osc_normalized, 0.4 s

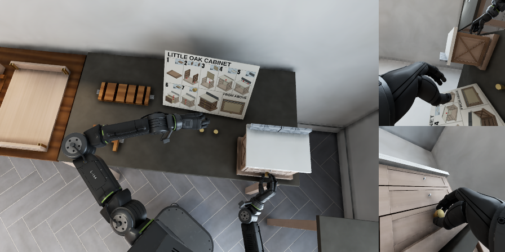R 571 -89 938, 80 60 0, 46 -62 63, 17, tips 13 24 105, 20 53 106, 5 54 105, -9 34 55, -18 33 50. L 519 270 1121, 71 0 -71, -36 86 -35, 28, tips 13 -19 104, 20 -59 105, 5 -60 106, -8 -34 55, -18 -33 50. Base. Camera 208 68 2087, 25 22 -94, 67 -75 1

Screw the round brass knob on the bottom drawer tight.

[-0.001, 0.014, -0.005, 0.209, 0.154, 0.000, 0.99, 0.051, 0.274, -0.223, -0.027, -0.156, -0.093, -0.007, -0.152, -0.099, 0.000, -0.001, -0.013, 0.006, 0.000, -0.015, 0.000, 0.000, 0.000, 0.000, 0.000, 0.000, 0.31, 0.000, 0.000, 0.000, 0.000, 0.000, 0.000, 0.000, 0.000, 0.000, 0.000, 0.000, 0.000, 0.000, 0.000, 0.000, 0.000, 0.000, 0.000]
